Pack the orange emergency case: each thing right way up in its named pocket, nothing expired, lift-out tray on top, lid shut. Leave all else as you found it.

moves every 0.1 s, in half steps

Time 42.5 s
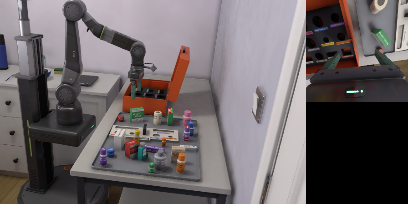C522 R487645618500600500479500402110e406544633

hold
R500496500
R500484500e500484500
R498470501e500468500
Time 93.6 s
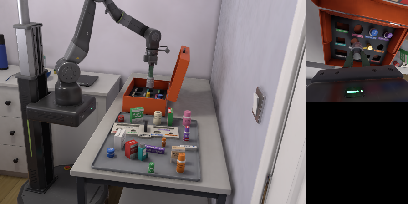C522 R504635666500600500515500401022e430521649

R498550524
R499542505
R497532499
R496516498
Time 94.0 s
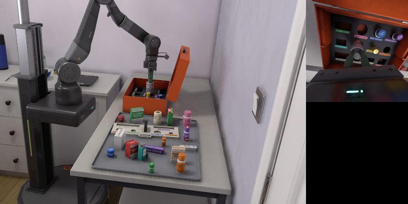C522 R504643667500600500515500401022e435524653

R499504498
hold
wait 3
R498498497
R497498495
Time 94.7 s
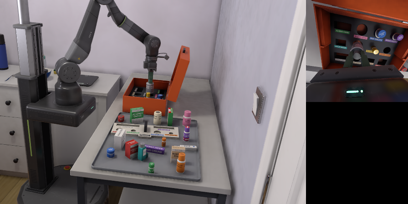C522 R504644667500600500515500401022e436524653

hold
hold
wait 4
R499508498
R502516499
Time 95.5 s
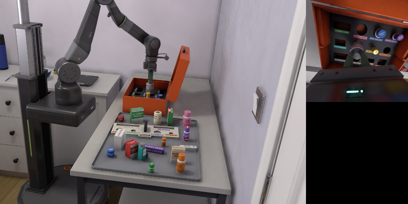C522 R504645667500600500515500401022e436524653

R502518499
R499516498
R496516498
R497516499
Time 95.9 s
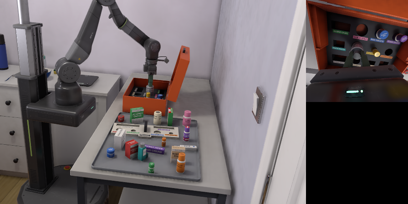C522 R505649667500600500515500401022e438526654

R500522500
R499530498
R499530498
R499524498
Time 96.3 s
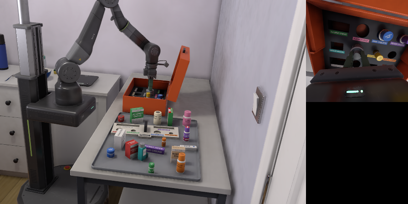C522 R505655667500600500515500401022e442528656

R497512499
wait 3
R499500498500500500510
R499500498500500500507
hold
hold
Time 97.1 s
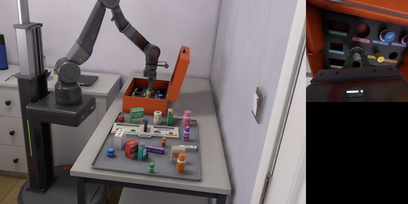C522 R505656667500600500515500401022e443529656

hold
hold
hold
hold
R497478499
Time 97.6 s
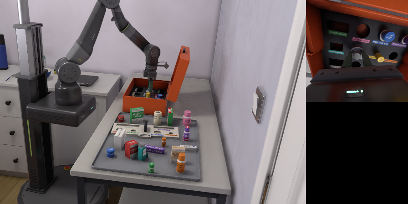C522 R505656667500600500515500401029e443529657

R496456493500498500510
R490444466500492500500
R485448433500486500500
R480462408500486500500
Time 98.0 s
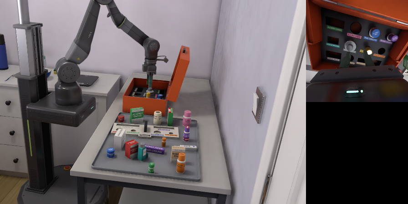C522 R503645657500600500522500403039e436524651

R476478397500488500500
R475490392500490500500
R476494389500492500500
R476498389497492499500
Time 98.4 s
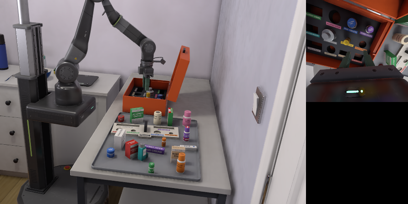C522 R498643634500600501529501404039e431521640

R476500389497492499500
R474500390498492501500
R476500389500492500500
R477504391500492500500
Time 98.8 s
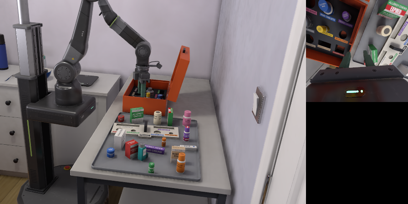C522 R493643611501600501535501406039e430520632

R477506396497490499500
R481510410497488499500
R484516431498488501500
R492522461498492501500
